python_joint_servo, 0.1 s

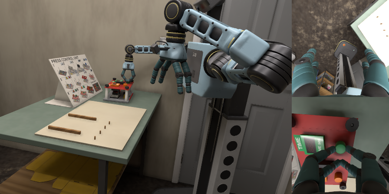R joints 87 96 -90 97 -88 87 10, 375 -526 918, -1 4 -100, -99 15 1, 19, tips 18 -17 129, 19 18 131, -19 5 126, -19 -5 126. L joints 135 85 -101 133 -63 111 -9, 302 299 1092, 0 0 -100, 48 -88 0, 112, tips 19 66 131, 19 -66 131, -19 -66 131, -19 66 131. Torso joints 669. Base. Camera 491 946 1237, -17 -95 -28, -99 15 9
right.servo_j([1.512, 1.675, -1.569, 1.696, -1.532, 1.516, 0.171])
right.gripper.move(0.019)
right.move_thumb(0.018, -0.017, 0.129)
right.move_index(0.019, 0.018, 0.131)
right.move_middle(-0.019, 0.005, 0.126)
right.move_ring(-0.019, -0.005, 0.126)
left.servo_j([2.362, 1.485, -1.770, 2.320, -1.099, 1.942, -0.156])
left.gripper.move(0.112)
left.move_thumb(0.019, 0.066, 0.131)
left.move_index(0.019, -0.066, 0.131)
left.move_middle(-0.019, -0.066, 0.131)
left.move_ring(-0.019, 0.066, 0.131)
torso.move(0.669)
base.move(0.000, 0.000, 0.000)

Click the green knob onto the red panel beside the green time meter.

right.servo_j([1.514, 1.677, -1.565, 1.700, -1.537, 1.521, 0.172])
right.gripper.move(0.007)
right.move_thumb(0.018, -0.018, 0.129)
right.move_index(0.019, 0.019, 0.131)
right.move_ring(-0.019, -0.007, 0.126)
left.servo_j([2.361, 1.488, -1.771, 2.322, -1.101, 1.941, -0.157])
